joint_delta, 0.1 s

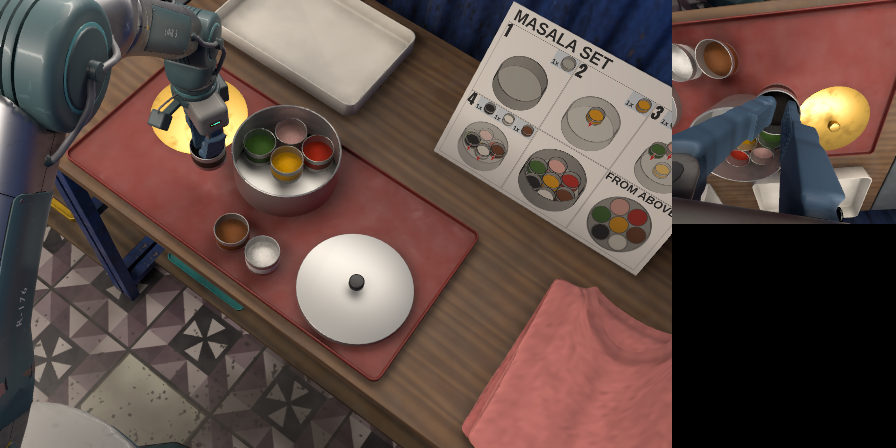R joints -8 48 92 1 40 44, 627 91 122, 0 1 -100, 58 81 1, 12. Torso joints 282. Base. Camera 109 -280 1050, 45 11 -89, 38 -92 7

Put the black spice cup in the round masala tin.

R542505463496532476503 B500500500
